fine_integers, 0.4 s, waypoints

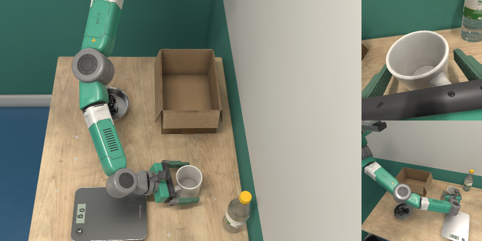R 572 204 55, -18 90 -39, 98 19 0, 110. Camera 1082 84 1163, -55 8 -83, 5 100 6
57195,20392,5484,-13227,-16059,-8786,10979

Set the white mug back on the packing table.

57993,16466,10867,-13230,-16063,-8784,10979
